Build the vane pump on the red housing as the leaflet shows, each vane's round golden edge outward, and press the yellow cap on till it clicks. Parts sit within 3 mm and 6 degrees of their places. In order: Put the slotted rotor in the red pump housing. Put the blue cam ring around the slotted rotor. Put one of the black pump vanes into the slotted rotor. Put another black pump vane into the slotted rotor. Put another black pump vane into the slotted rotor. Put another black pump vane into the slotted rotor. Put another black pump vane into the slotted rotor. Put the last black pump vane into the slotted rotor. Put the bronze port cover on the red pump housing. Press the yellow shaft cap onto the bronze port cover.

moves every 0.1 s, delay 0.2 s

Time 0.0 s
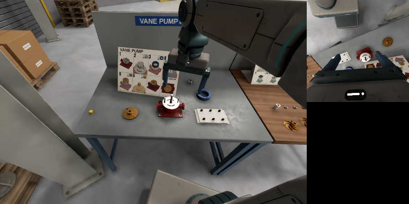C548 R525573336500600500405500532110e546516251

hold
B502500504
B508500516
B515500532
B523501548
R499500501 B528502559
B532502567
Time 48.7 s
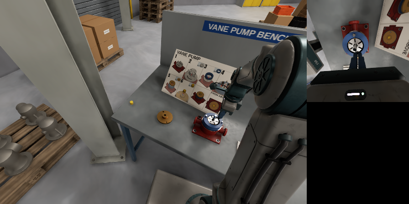C548 R583627346500600500548500588003e548521281

R499509498
R500508499
R500507499
R500510500
R500512500
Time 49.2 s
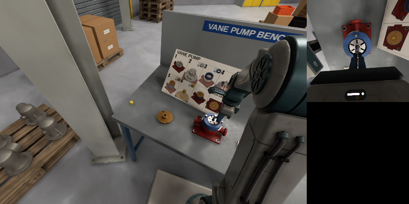C548 R582632344500600500548500588003e548522282

R500508500
hold
hold
R500500500
R500500500500500500515
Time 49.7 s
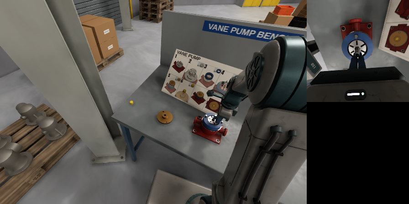C548 R582636344500600500548500588003e548523285

R500500500500500500510
hold
hold
R500499500
R500492500
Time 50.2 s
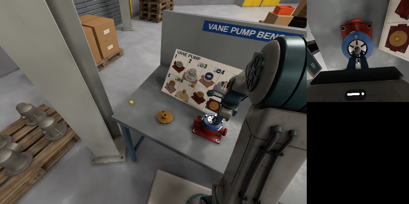C548 R582636344500600500548500588013e548523285

R501483500
R501471500
R504464498
R520471487
R538484476500500500503
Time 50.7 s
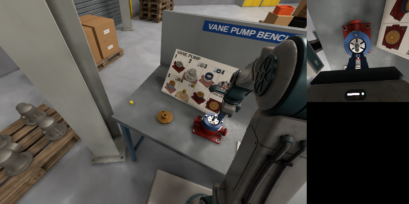C548 R582627344500600500548500588013e548521280

R548499470
R550509469
R550516469
R550519469
R549521469
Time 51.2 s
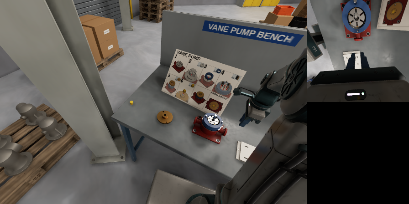C548 R604624331500600501548500588016e553520274

R548521470499499500503
R548521470
R548522470
R543526472
R535528478
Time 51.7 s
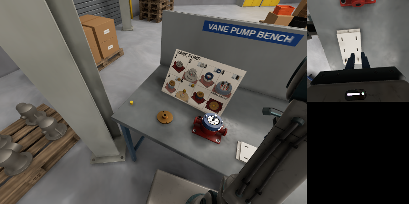C548 R630635315499600500547501588019e565524283

R520526488
R507519495
R500510499
hold
hold
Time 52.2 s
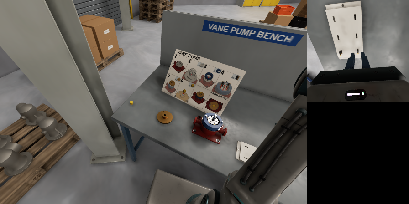C548 R643647307499600500547501588019e578531290

hold
R500500500
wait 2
R500505500
R500511500
R500514500
R500512499500501500500e504505507
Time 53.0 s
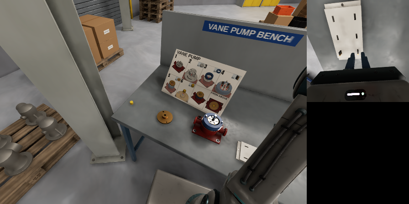C548 R643648307500600500547500588019e579532291

R500507499e502504505
R500502500501500500481e500501502
R500500500
R500500500
hold
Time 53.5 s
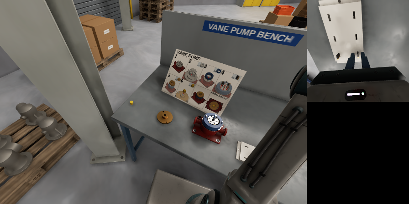C548 R643653307500600500547500588010e581534293

R500499500
R500493500
R500483501500499500500
R498468502500493500500
R493458505499486500500
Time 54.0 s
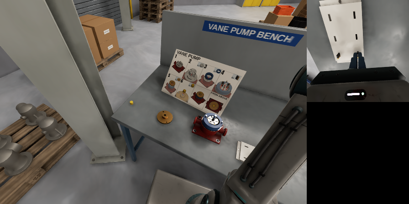C548 R643652307500600500547500588003e580534293

R481456514499483500500
R468461524500481500500
R459470530500480500500
R455477533500480500500
R453481534500481501500
